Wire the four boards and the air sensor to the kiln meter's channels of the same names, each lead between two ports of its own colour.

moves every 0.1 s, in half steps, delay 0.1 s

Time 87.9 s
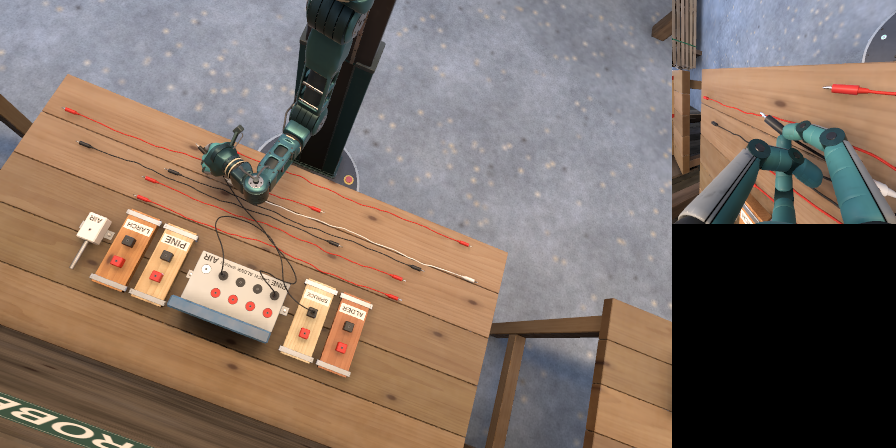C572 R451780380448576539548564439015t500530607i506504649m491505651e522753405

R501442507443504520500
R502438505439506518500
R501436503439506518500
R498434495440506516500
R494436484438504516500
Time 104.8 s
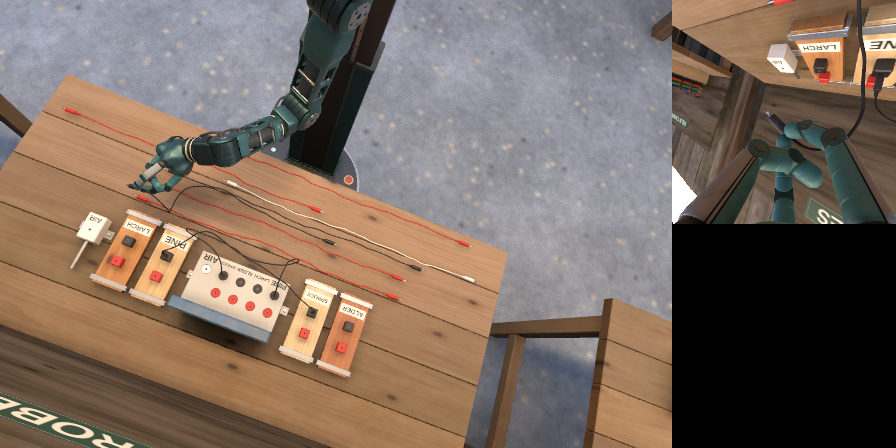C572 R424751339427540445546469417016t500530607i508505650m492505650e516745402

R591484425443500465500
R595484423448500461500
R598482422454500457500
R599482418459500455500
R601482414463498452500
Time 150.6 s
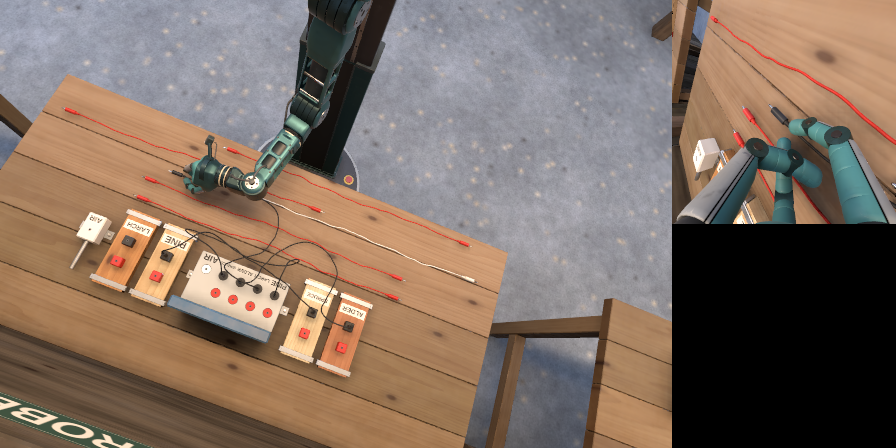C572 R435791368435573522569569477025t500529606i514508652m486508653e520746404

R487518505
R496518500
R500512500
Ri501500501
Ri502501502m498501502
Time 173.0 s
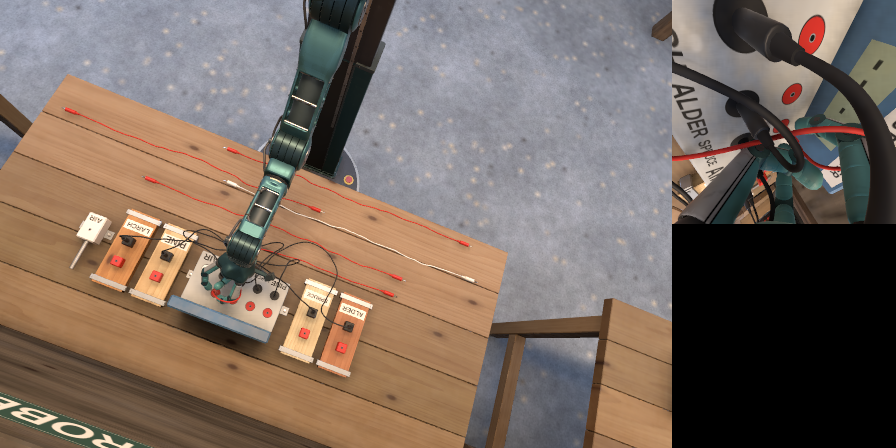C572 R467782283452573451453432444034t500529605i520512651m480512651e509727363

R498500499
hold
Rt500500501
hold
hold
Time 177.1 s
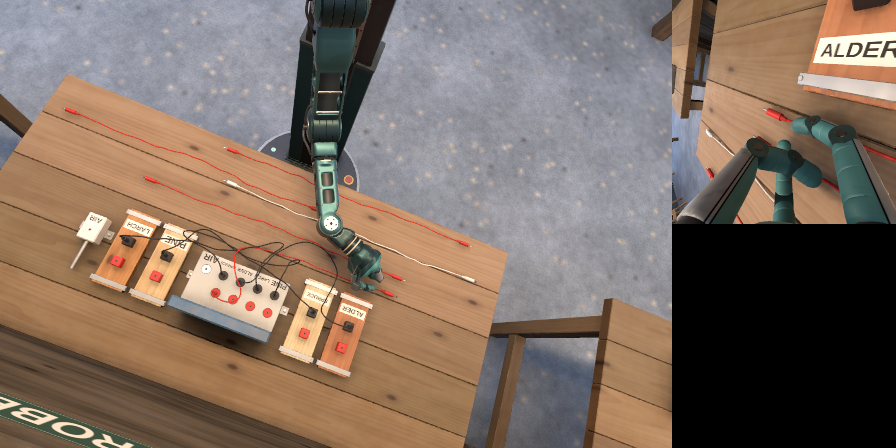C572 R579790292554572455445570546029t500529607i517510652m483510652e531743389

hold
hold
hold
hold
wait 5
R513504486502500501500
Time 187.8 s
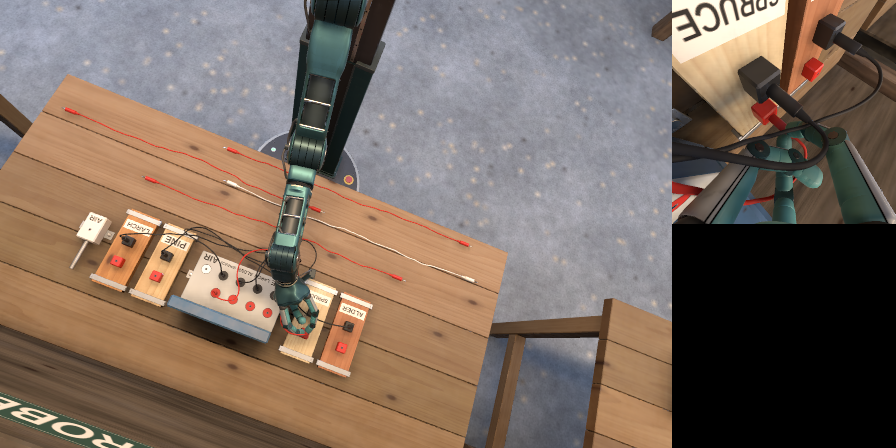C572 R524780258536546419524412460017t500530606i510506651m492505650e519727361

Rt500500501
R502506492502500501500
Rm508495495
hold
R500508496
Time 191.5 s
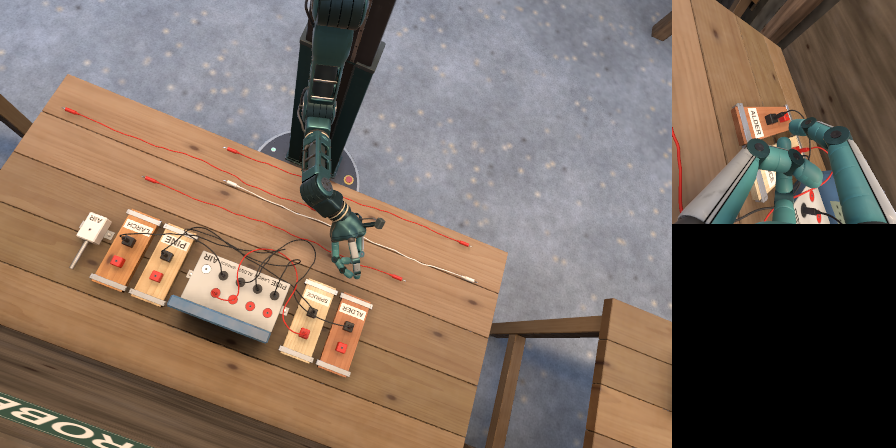C572 R558760295527536410414467461024t500530606i514508652m486508652e528746405

R564504523540504450500
R562510522544504452500
R557520520547504455500
R549530514551504460500
R536542508554506463500
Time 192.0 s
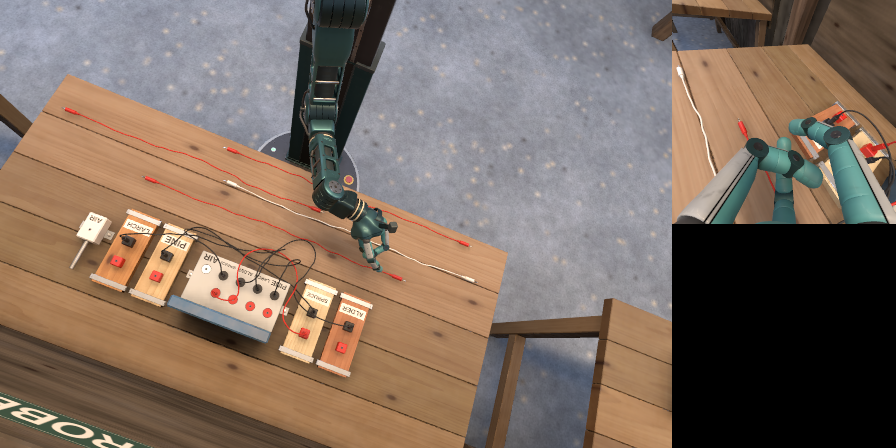C572 R576764302544555429410528466024t500530606i514508652m486508652e529746402

R526548501555508466500
R517554497556510469500
R510554492557510471500
R508556493556510473500
R508552493553510476500
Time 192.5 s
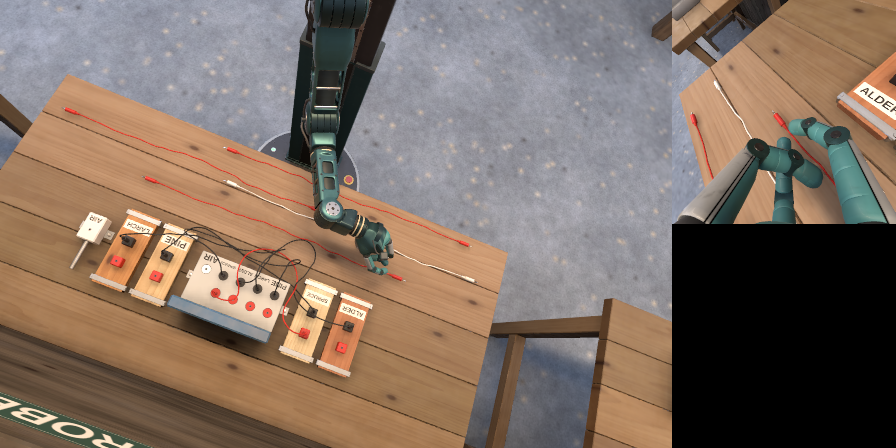C572 R582778302558569458423564498024t500530606i514508652m486508652e530743391

R510544493548510482500
R509536495534508487500
R508532497519504493500
R505526498
R503512499502500501500
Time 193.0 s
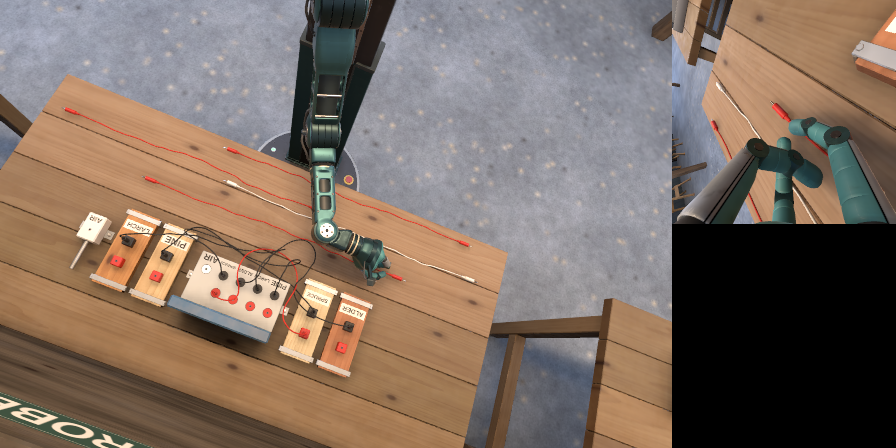C572 R585788302566571476433570524024t500530606i514508652m486508652e530741383

hold
hold
hold
R517504492
R533510486497500501500
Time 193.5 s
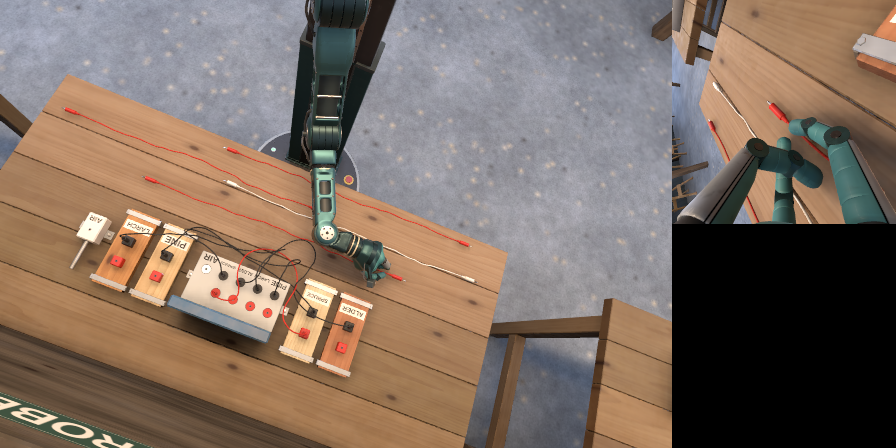C572 R585790301565572477432569525024t500530606i514508652m486508652e531740381

R534514487
R524518491
R513518495
R505518498
R500512500
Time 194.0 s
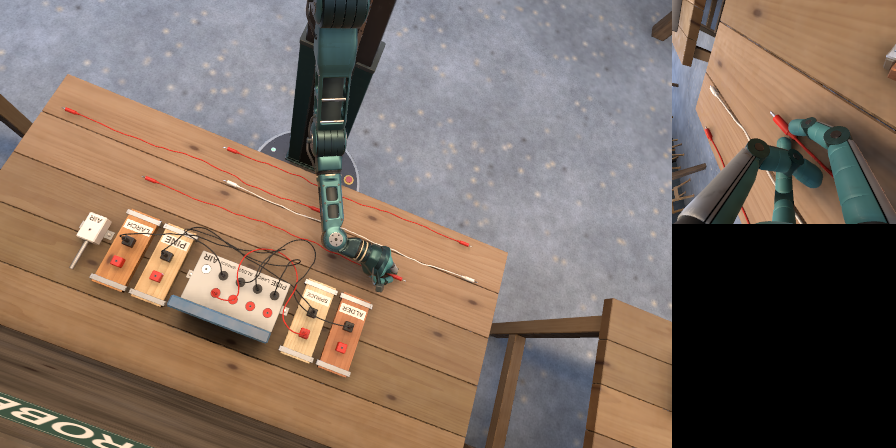C572 R592794299565572476432569524024t500530606i514508652m486508652e533738377

Rm499501501
Ri502501502m497502502
Ri504502502m496502502
Ri505503503m494503503
Rt500500499i492495498m508496498
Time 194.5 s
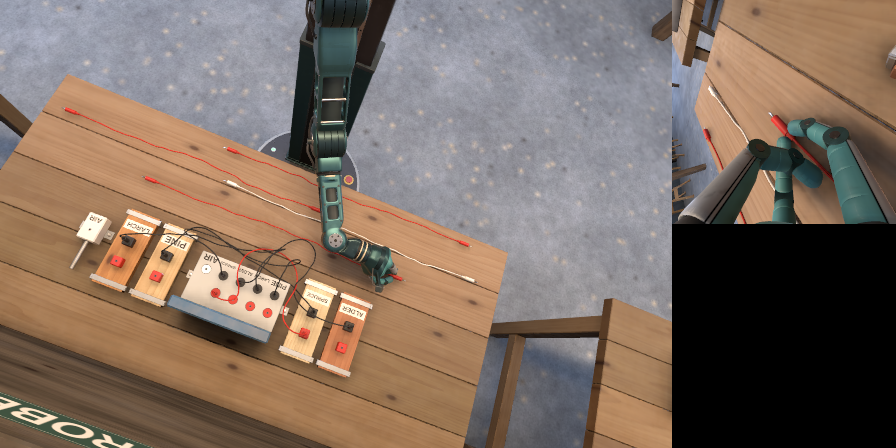C572 R592794299566572476432570524022t500530606i512507652m488507652e533737376

Ri482490489m518490489
Rt500500501
Ri488494491m512494491
Ri489495492m511494492
Ri489495493m511494493
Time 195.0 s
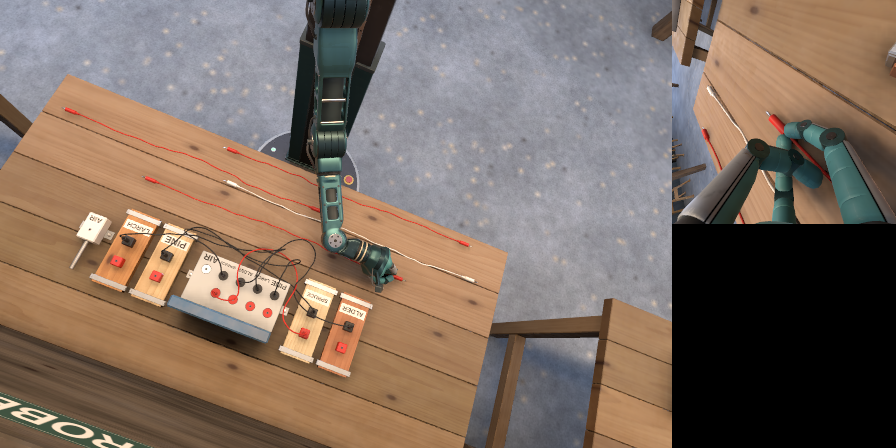C572 R592795299565572476432570524016t500530607i508505650m492505650e533737376

Ri489495494m511494494
hold
hold
hold
R500482500497498501500
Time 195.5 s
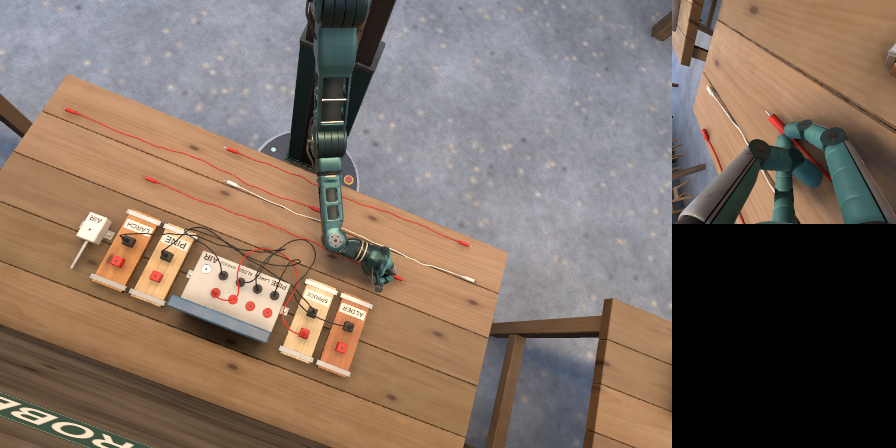C572 R592795299565572476432570524016t500530607i509505650m492505650e533737376

R500460500492496503500
R502440501476492509500
R503432503460486515500
R502420505450482519500
R498414504443482522500
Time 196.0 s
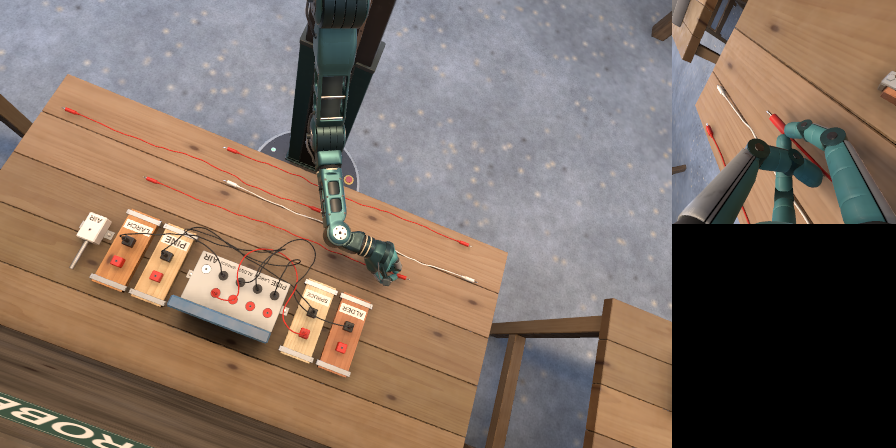C572 R592782299561571466425566504016t500530607i509505650m492505650e533741385

R484412497444486527500
R465418490446490532500
R440430481449496538500
R419444474453502545500
R404458469460506550500
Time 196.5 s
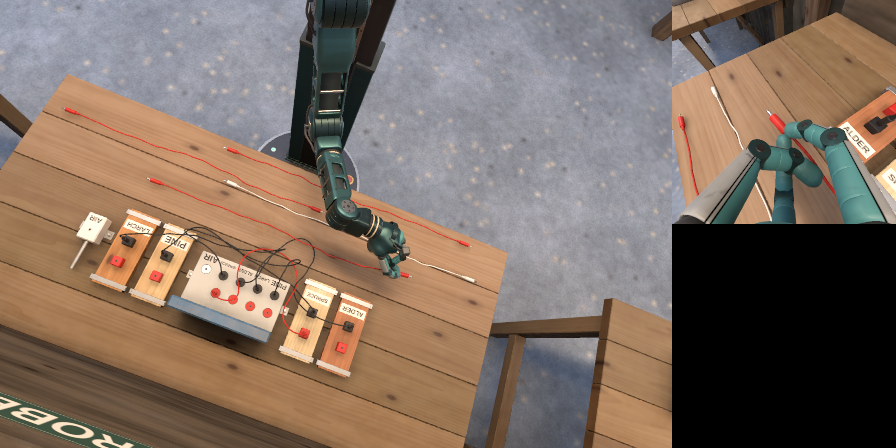C572 R582761296545563437411534470016t500530607i509505650m492505650e531743391

R394468467466508555500
R391472463473510558500
R390472463477512560500
R386472461482514562500
R383474462491516564500
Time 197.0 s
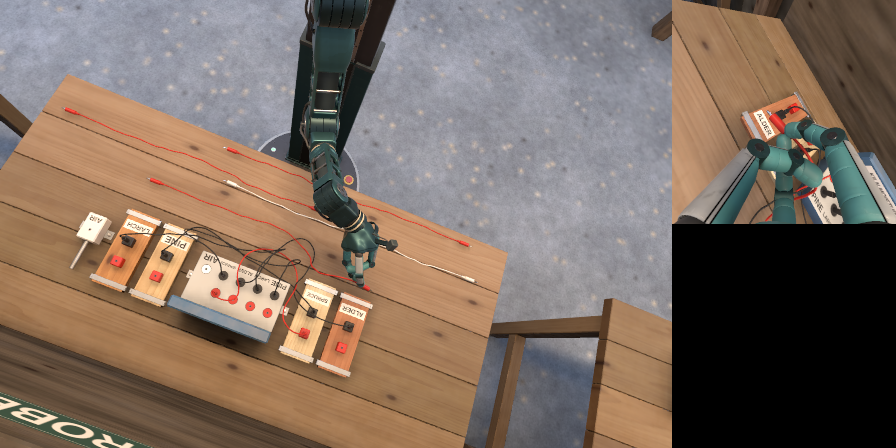C572 R552752286507557418406477475016t500530607i508505650m492505650e529742388

R380472458498518563500
R379472458503518561500
R377474457511520558500
R379482456520522553500
R391506459534520546500
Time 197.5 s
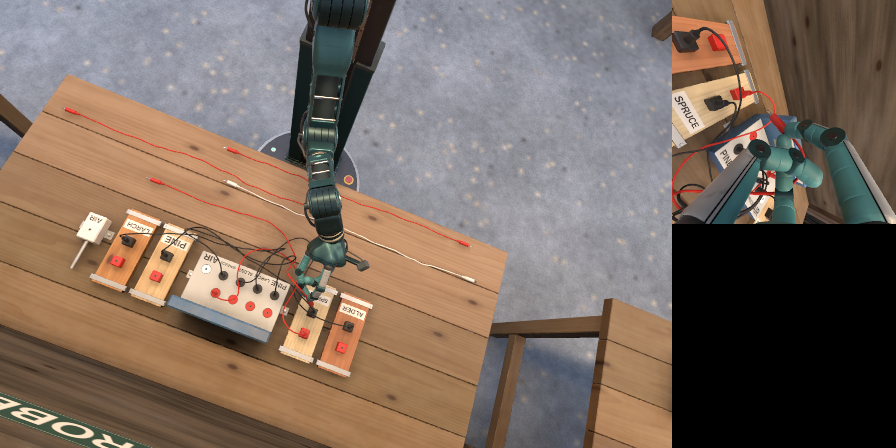C572 R519745276464551422430430487016t500530607i509505650m492505650e527736373

R410532465545516541500
R447560476551508532500
R483582488550502525500
R501590498534498513500
R504586502514498504500
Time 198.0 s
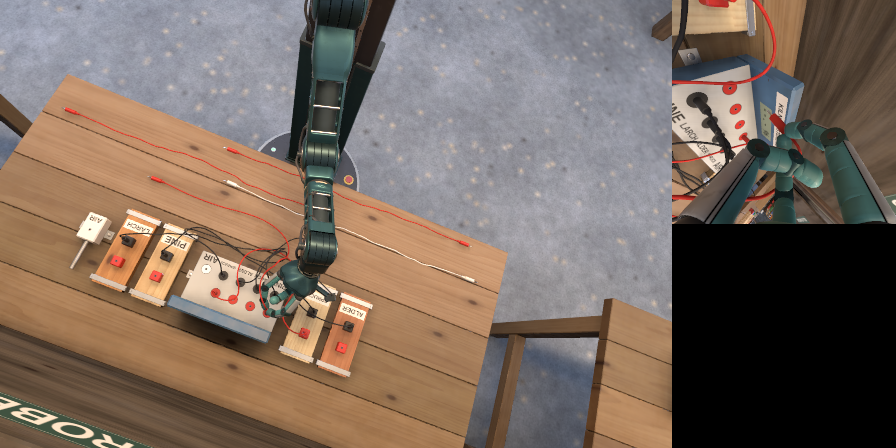C572 R502759270441562448452421461016t500530607i509505650m492505650e528725357

R501570503
R502548501
R500522500
R502508501
hold
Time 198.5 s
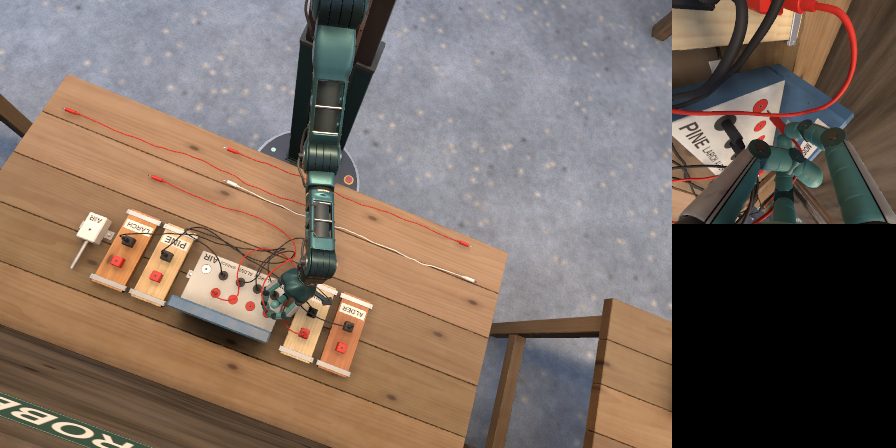C572 R502772270441563449452422459016t500530607i509505650m492505650e528726358

hold
R500498500
hold
hold
hold
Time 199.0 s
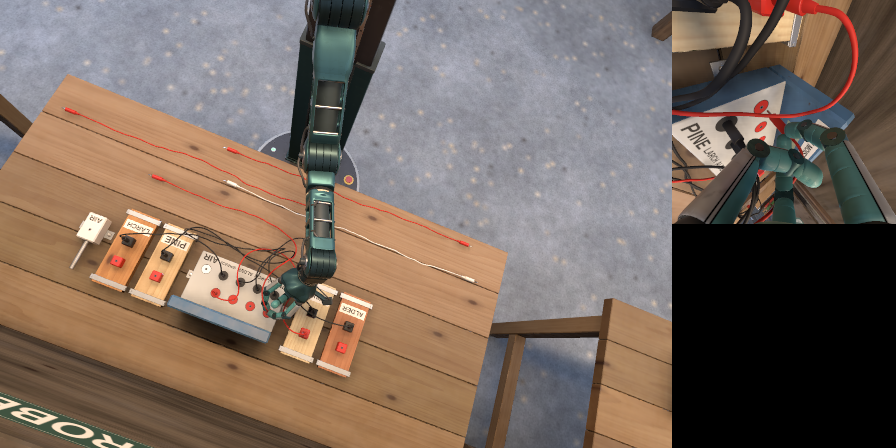C572 R502772270441563449452422459016t500530607i509505650m492505650e528726358

hold
hold
hold
hold
hold
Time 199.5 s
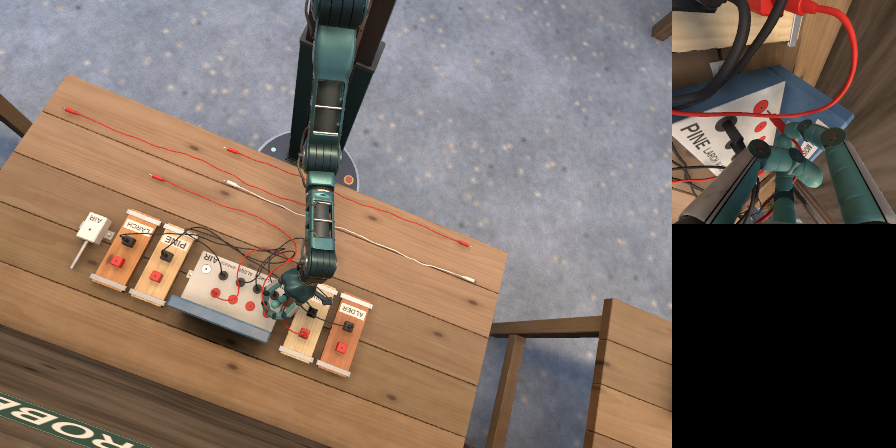C572 R502772270441563449452422459016t500530607i509505650m492505650e528726358

hold
hold
R498502499503500499500
R498504499506500496500
R498506499509500495500
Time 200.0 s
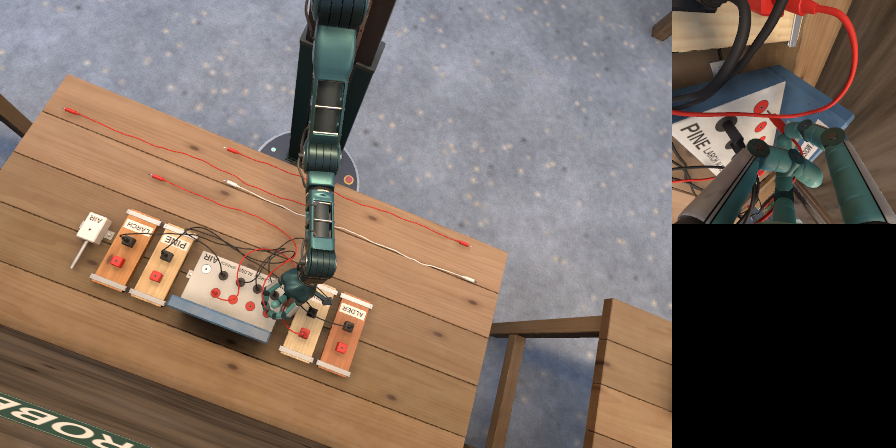C572 R502772270442564450452423458016t500530607i509505650m492505650e527725357

R497506501509500495500
R498506499
R500506500
R500508500
R499508502
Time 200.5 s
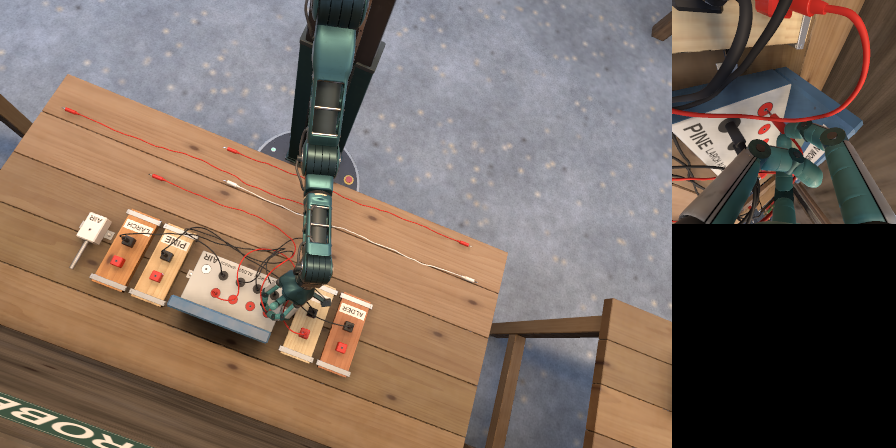C572 R502774270443568453450426455016t500530607i509505650m492505650e527723355

R500510500
R500512500
hold
hold
hold
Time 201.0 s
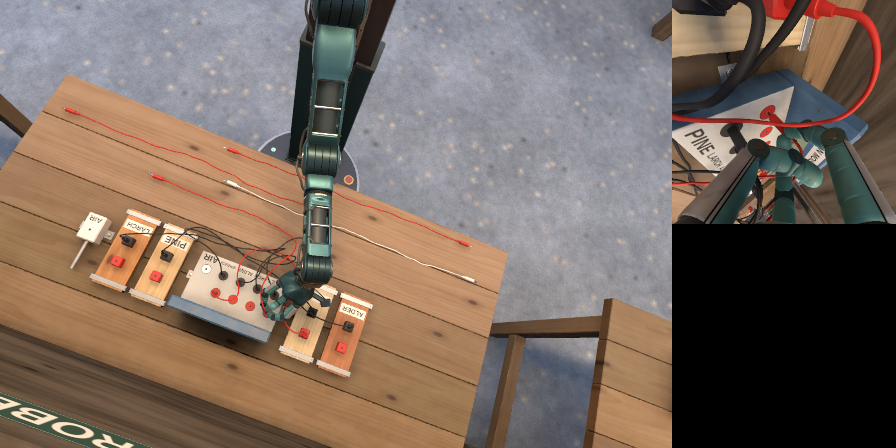C572 R502775270443567453450426455016t500530607i509505650m492505650e527723355

hold
hold
hold
hold
R499510502
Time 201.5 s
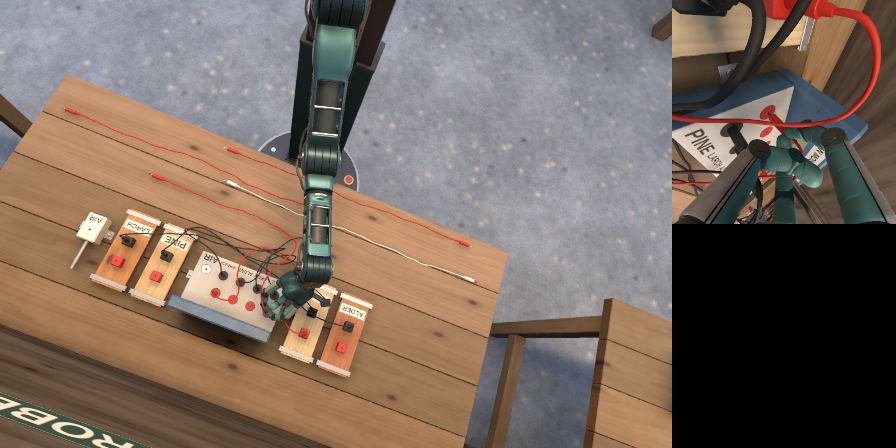C572 R502775270443567453450426455016t500530607i509505650m492505650e527723355

R499514502
R499518502
R500520500
R500520500
R501524503
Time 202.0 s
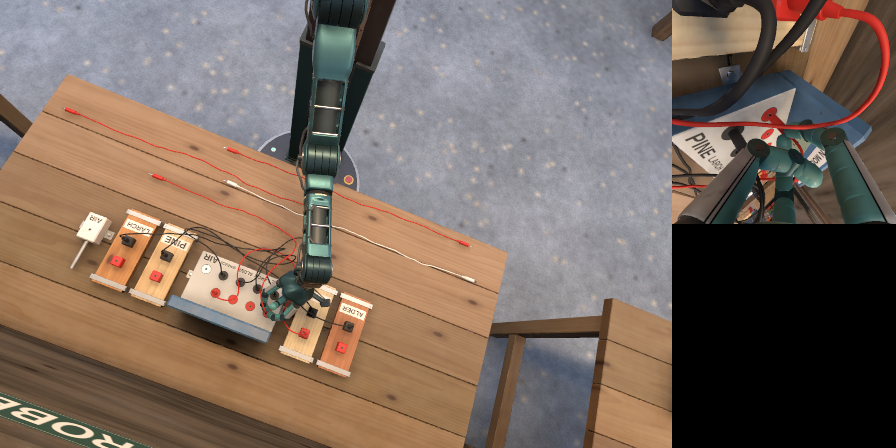C572 R502777270443567452450426456016t500530607i508505650m492505650e527723355

R501528503
R499532502
R498534504t500499498
R497532501
R498504495502500501500t500500499
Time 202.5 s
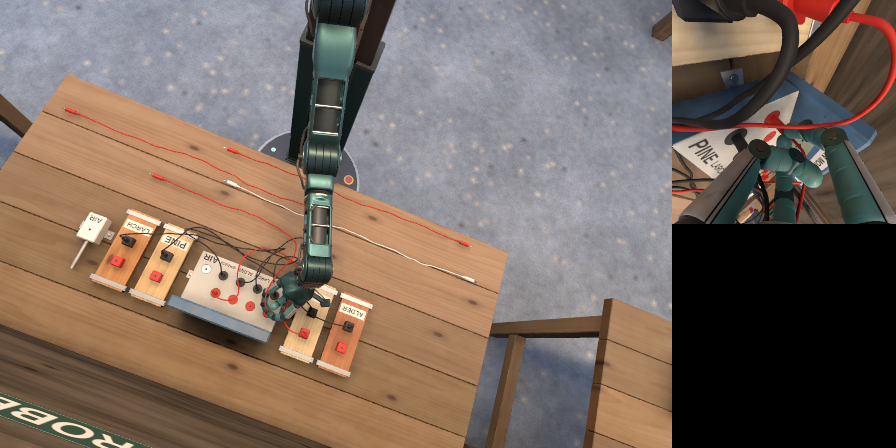C572 R502778270443566452450425456016t500530606i508505650m491505650e527723355

R498504495503500499500
hold
Rt500500501
hold
hold
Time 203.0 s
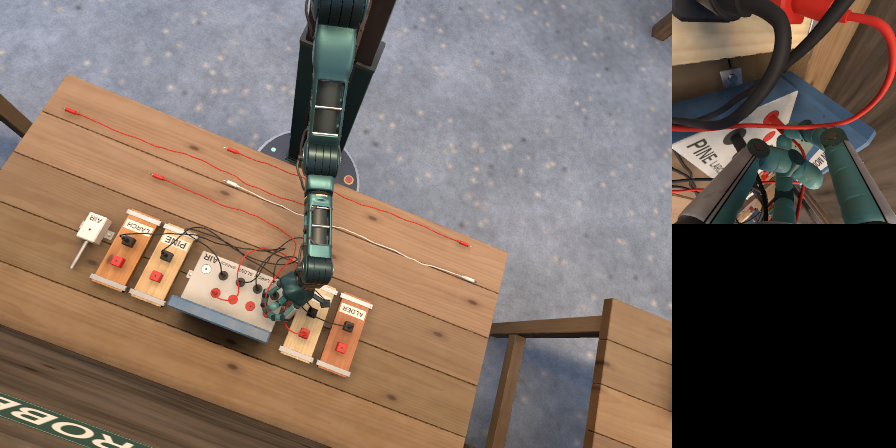C572 R502778270442566452450425456016t500530606i508505650m491505650e527723355

Ri509505499m491505499
Rt500500498
Ri509505499m491505499
Ri506504501m491505500
Ri500500502m499501502
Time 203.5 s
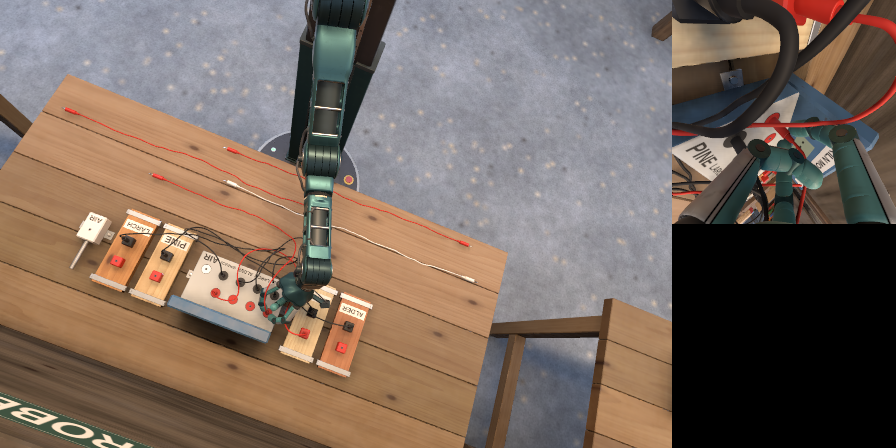C572 R502779269443567452450426456028t500529605i516509649m483510649e527723355

Rt500500501i498499503m503498503
Ri497498502m506497502
Rt500500502i497498502m504498502
Ri498499501
hold
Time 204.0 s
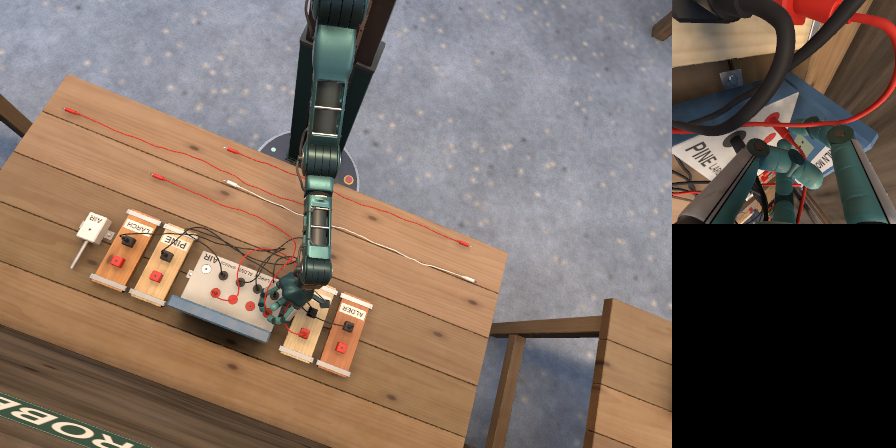C572 R502779269443567452450426456026t500529606i515509652m485509652e527722355

hold
R511482509
R522462519
R535442529
R542428537497498503500
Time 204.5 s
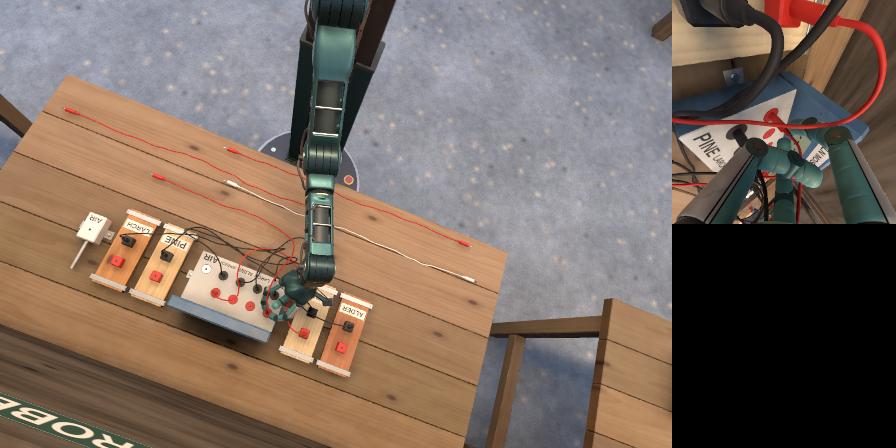C572 R505773272443567452450426456025t500529607i514508652m486508653e529726358

R540428543481486509500
R529436546467474515500
R494450566468470527500
R457462588474470537500
R426480598488472545500
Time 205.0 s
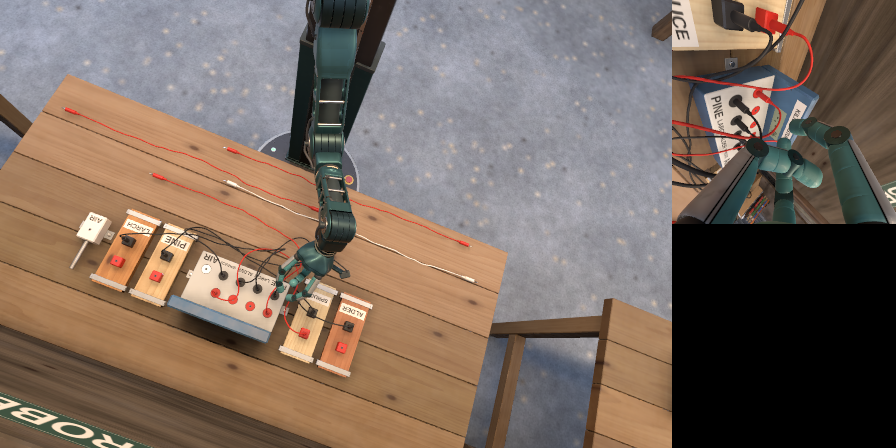C572 R510756285446547430469412464025t500529607i514508652m486508653e530741383

R410496595503476552500
R406506591516480556500
R407510587525484556500
R412510583532486554500
R413510579536488552500
